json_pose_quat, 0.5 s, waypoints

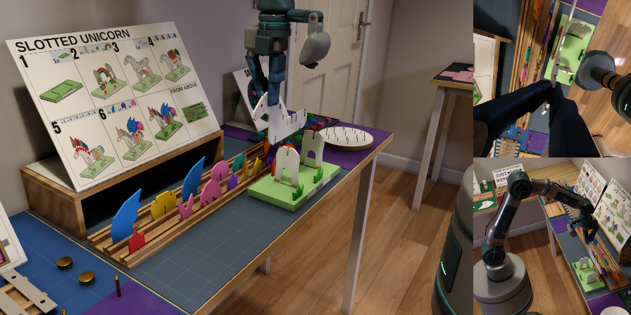R 551 -116 229, 0 0 -100, -99 17 0, 4. Base. Camera 245 666 471, 40 -82 -41, -90 -45 0
{"arm": {"position": [0.551, -0.116, 0.229], "rotation": [0.002, -0.643, 0.766, -0.001], "gripper": 0.004}, "base": [0.000, 0.000, 0.000]}

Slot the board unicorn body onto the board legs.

{"arm": {"position": [0.513, -0.102, 0.237], "rotation": [-0.004, -0.640, 0.769, 0.006], "gripper": 0.000}}
